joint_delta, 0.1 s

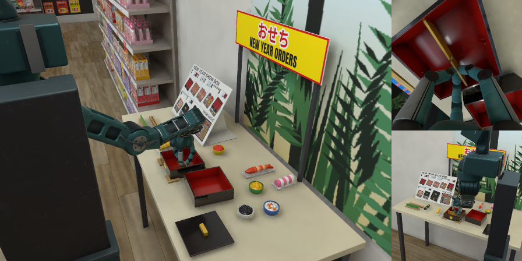R joints 73 43 50 40 -97 83, 297 -471 42, 1 -2 -100, -89 -46 0, 1, tips 0 -6 153, 11 6 153, -6 4 152. Torso joints 740. Base. Camera -715 -76 810, 79 -36 -49, -42 -91 -2

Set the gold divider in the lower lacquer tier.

R500501489499508493499t500512494i485491491m513493492 B500500500
